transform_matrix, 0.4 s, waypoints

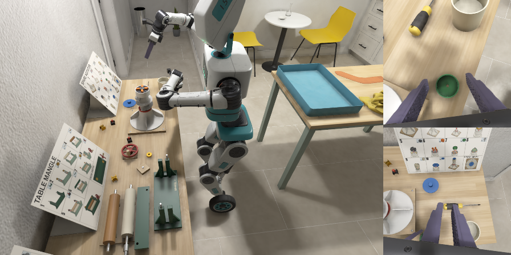R 480 -301 1109, 44 -6 -90, -14 -99 0, 19. L 364 -220 838, 25 -38 -89, -83 -56 0, 80. Base. Camera 269 1071 1791, -4 -72 -69, -100 5 1
right matrix: 0.889 -0.138 0.437 0.480 -0.124 -0.990 -0.060 -0.301 0.441 -0.001 -0.897 1.109; gripper: 0.019
left matrix: 0.498 -0.829 0.252 0.364 -0.740 -0.559 -0.375 -0.220 0.452 0.001 -0.892 0.838; gripper: 0.080
base: 0.000 0.000 0.000

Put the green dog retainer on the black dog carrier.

left matrix: 0.499 -0.829 0.253 0.366 -0.740 -0.559 -0.374 -0.217 0.452 0.000 -0.892 0.799
